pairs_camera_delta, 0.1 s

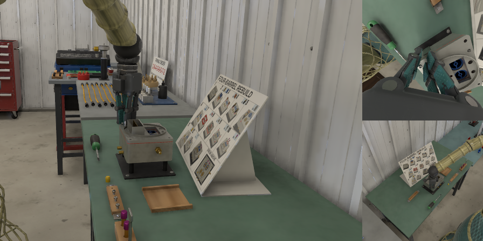R -175 -7 1110, -5 97 25, 85 18 -50, 15. Base. Camera 413, 6 -97 -26

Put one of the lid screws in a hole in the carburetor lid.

position x=+1 y=-12 z=-4 rotation rx=+0.1 ry=-0.1 rz=+0.2 grip=-1 | base forward=+0 left=+0 turn_left=+0.0
